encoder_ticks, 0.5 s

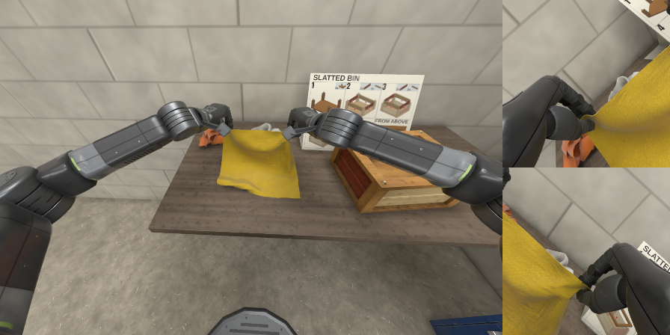R joints 96 40 -83 101 35 -54 62, 660 -105 148, 46 12 -88, 85 23 47, 0, tips 13 36 124, 25 46 124, 8 49 126, -10 43 56, -22 42 51. L joints 90 41 -73 97 41 -49 48, 672 113 149, 45 -16 -88, -83 30 -47, 0, tips 12 -40 125, 23 -51 126, 6 -52 126, -10 -43 56, -22 -42 51. Torso joints 183. Base. Head 3 35. Camera 163 4 468, 71 4 -71, 5 -100 -1
3143,2506,1107,3201,2446,1433,2753,0,13,36,124,25,46,124,8,49,126,-10,43,56,-22,42,51,3067,2511,1214,3155,2509,1487,2589,0,12,-40,125,23,-51,126,6,-52,126,-10,-43,56,-22,-42,51,183,0,0,2048,2080,2451

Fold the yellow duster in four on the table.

3104,2472,1100,3110,2415,1499,2740,0,17,59,116,20,37,121,5,38,120,-11,42,57,-21,41,51,3046,2473,1193,3062,2490,1555,2572,0,17,-64,116,20,-39,121,6,-42,121,-10,-43,56,-21,-41,51,184,0,0,2048,2082,2450
